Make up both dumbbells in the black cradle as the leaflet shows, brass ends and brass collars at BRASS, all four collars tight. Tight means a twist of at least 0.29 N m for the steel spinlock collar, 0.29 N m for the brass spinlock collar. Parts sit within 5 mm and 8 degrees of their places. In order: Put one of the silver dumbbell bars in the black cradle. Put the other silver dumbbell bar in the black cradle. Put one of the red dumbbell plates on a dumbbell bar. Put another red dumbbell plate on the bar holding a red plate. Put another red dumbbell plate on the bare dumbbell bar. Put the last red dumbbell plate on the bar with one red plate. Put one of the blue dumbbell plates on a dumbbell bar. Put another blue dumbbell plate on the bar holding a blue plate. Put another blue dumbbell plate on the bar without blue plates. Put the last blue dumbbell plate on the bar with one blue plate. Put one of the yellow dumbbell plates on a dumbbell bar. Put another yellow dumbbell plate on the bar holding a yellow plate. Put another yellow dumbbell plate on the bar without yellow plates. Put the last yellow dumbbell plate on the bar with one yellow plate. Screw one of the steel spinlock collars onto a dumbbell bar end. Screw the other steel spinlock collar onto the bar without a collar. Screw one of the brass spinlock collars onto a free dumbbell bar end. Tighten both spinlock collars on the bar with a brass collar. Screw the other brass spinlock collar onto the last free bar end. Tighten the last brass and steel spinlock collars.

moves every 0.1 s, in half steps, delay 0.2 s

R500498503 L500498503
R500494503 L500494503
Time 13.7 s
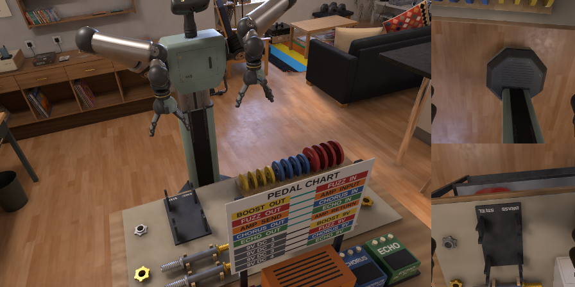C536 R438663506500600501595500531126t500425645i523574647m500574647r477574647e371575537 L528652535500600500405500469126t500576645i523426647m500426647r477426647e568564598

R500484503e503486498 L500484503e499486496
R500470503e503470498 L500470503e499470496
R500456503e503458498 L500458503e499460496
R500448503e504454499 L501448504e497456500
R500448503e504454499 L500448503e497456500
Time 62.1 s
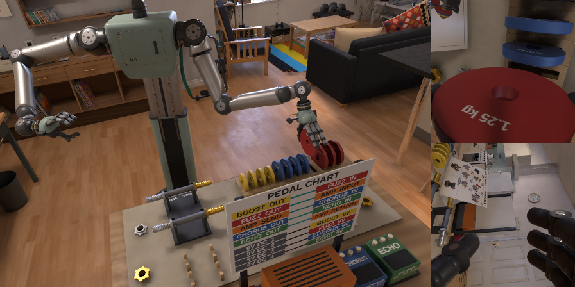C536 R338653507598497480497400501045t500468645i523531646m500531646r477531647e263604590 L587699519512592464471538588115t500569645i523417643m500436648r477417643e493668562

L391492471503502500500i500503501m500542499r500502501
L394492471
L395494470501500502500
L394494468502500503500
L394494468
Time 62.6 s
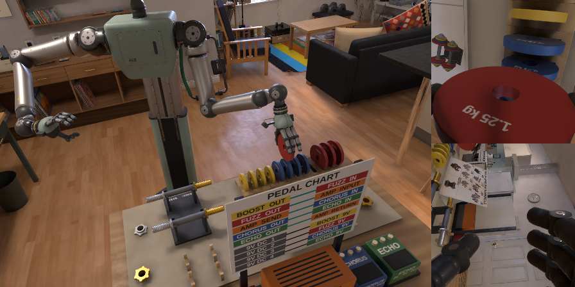C536 R337653506598497480497400500045t500468645i523531646m500531646r477531647e263604590 L556697509512593466471536589115t500569645i523422645m500437648r477422645e476675569

L394494468501500502500
L397494469501500502500e499508544
L394492468
L397494469501500502500
L398502470
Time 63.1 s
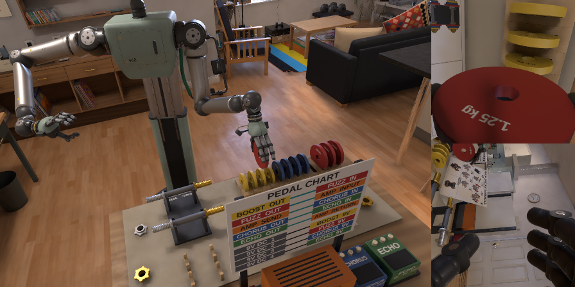C536 R337654506598497480497400500045t500468645i523531646m500531646r477531647e263604590 L528698499511594469471533590115t500569645i523423645m500436648r477422645e470679582

L398514473496502501500
L406532480485502497500
L412548485474500492500
L419560490470500491500
L428562492467500490500
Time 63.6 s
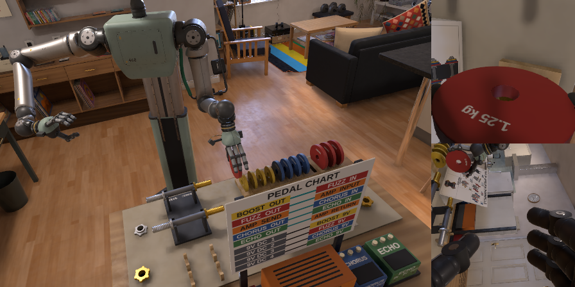C536 R337654506598497480497400500045t500468645i523531646m500531646r477531647e263604589 L500703491512593466471536589115t500569645i523423645m500436647r477422645e472680593

L444554496471500492500e537492547
L462538497479500496500e516496523
L480514498488500497500e506498508
Le504498502
hold
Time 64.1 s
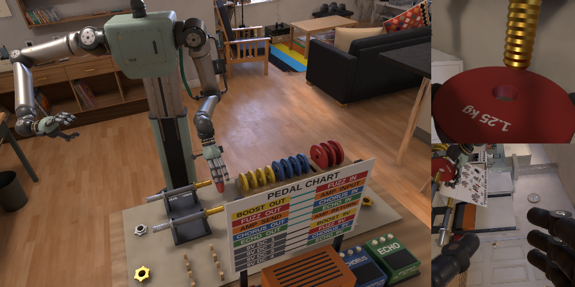C536 R337654507598497480497400501045t500468645i523531646m500531646r477531647e263604590 L482719488518581444474558577115t500569645i523423645m500437648r477422645e480679608

hold
hold
hold
L502492503
L504490505
